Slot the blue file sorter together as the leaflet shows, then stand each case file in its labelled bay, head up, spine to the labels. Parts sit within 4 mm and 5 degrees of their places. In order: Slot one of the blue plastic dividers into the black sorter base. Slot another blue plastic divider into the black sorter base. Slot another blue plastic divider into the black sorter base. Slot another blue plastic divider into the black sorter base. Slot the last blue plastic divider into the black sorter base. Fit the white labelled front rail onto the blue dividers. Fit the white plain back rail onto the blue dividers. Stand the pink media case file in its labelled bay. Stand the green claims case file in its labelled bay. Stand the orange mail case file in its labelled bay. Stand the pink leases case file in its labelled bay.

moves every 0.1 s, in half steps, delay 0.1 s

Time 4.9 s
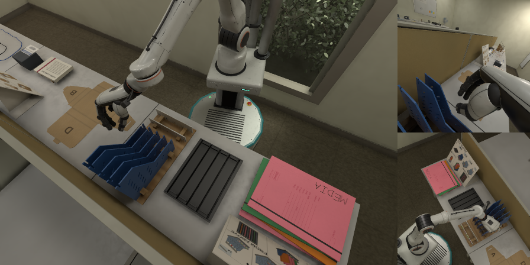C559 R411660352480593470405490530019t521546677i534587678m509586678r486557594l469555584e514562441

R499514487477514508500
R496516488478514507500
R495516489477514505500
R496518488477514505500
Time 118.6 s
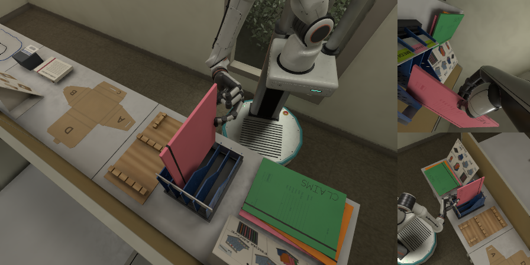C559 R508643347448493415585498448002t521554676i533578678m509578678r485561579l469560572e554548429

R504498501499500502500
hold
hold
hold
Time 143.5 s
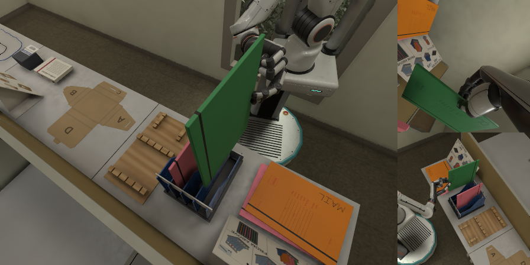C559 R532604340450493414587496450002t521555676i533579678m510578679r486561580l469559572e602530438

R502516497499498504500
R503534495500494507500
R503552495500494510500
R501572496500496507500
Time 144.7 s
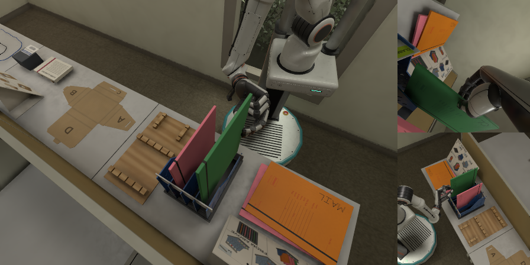C559 R530642335454490412589501454002t521555676i532579678m508578679r486561580l469559572e562544421

hold
R502498501
hold
hold
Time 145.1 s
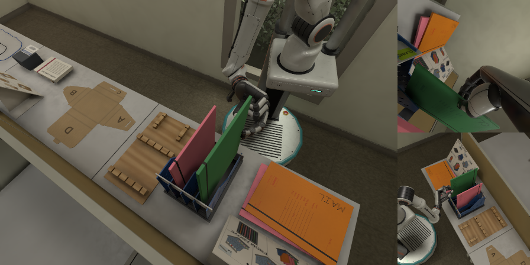C559 R530643335454491412589501454002t521555676i532579678m508578679r486561580l469559572e561546420

hold
hold
R504498501
hold
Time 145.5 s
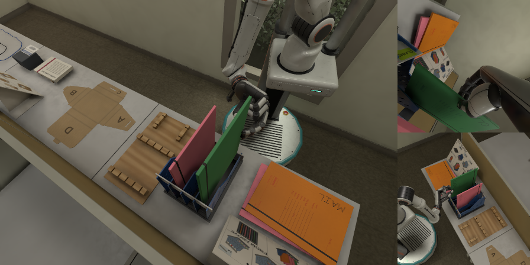C559 R530643335454491412589501454002t521555676i532579678m508578679r486561580l469559572e561546420

hold
hold
R497508498499498502500
R495520497500498503500
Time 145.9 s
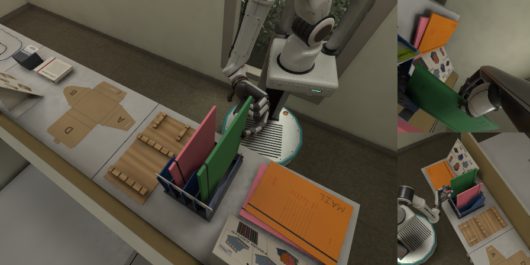C559 R531643335454491412589501454002t521555676i532579678m508578679r486561580l469559572e561545420

R497542498
R500562500t503531487i498484493m499481489
R502570501
R503568502
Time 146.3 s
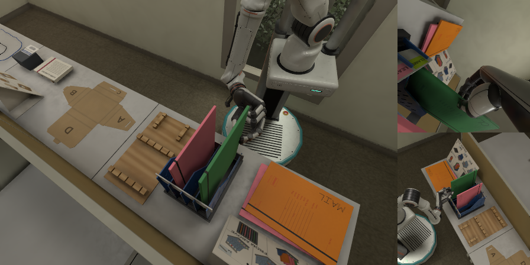C559 R530654334455491411589502455002t521555676i533578678m508578679r486561580l469559572e553552417

R502552504
R500530503
R502512501
hold
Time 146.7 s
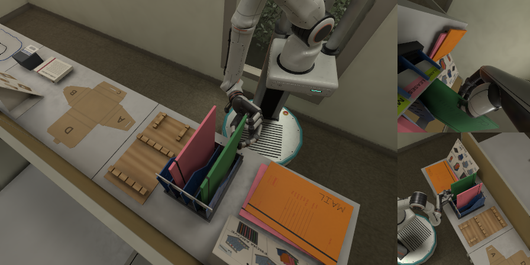C559 R530664334455491411589502455002t521555676i534578678m508578679r486561580l469559572e544562414

hold
hold
R503504502498502499500
R503510502497504500500
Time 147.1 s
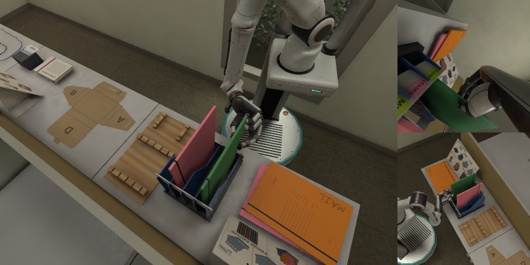C559 R530665335454491412589502454002t521555676i534578678m508578679r486561580l469559572e544562413

R503514502497504500500
R502516501
R502516501
R502514501
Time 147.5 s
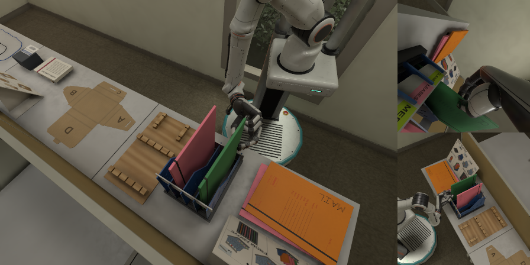C559 R530668335453491412588501452002t521555676i534578678m508578679r486561580l469559572e542565412

hold
hold
R502500501t502524491i497488496m500485492
R502500501500500500500t500508498i499496499m500495498
Rt500499500i500501500m500501500
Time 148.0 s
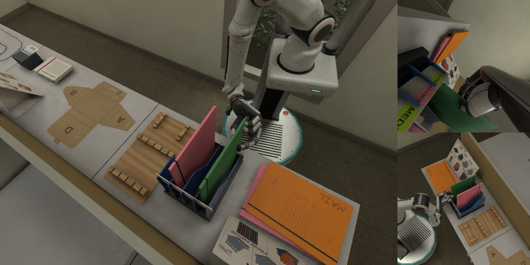C559 R530669335453491412588501452003t521554676i533579678m509579679r486561580l469559572e541567411

Rt500499500m499501500
Rt500499499i500502499m499502499
Rt500499499i500502499m500502499
Rt500496500i500505500m500505500r500499502l500499502
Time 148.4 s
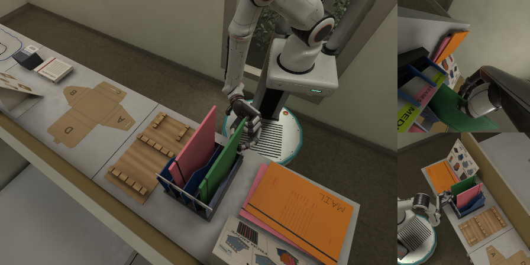C559 R530670335453491412588501452007t520552676i534581677m508581679r486561580l469559572e541567411

Rm501504500r500500505l500500504
Rt501497501r500499506l501497507
Rt501499500i500500501m501500499r500495506l501499504
Ri500499500r500496506l501497507
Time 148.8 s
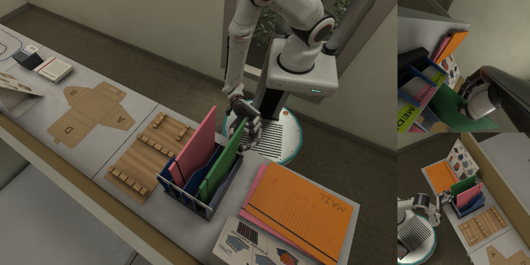C559 R530670335453491412588501452015t521548677i534585678m509585678r486560585l469557578e541567411

Ri500499500r500498506
Rr500501505l501498504
Rr500500503l501500502
Rr500500502
